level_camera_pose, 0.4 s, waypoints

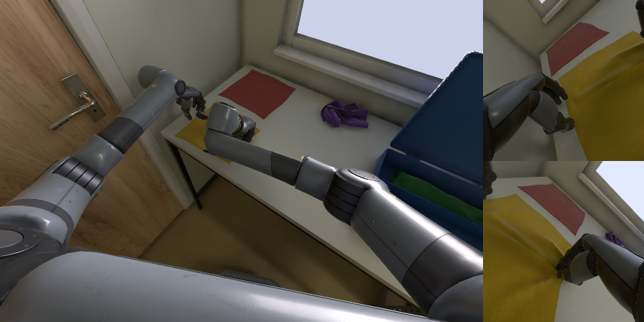R -5 578 486, -2 100 -1, 59 2 81, 0, tips 15 39 124, 24 51 125, 6 53 125, -13 48 121. L -182 561 607, -1 100 -1, -57 -2 -82, 41, tips 17 -18 124, 26 -75 125, 6 -75 125, -15 -76 121. Base. Head 10 56. Camera 1396, 0 83 56, 100 0 0
R499644371498600499559502581000t500500500i500500500m500500500r500500500 L455640402499600499443498418041t500500500i500500500m500500500r500500500 B500500500 E500500

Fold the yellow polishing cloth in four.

R499646372498600499559502581000t505529488i499484493m500491496r500501500 L454641401500600500443500418041t499501500m500501500
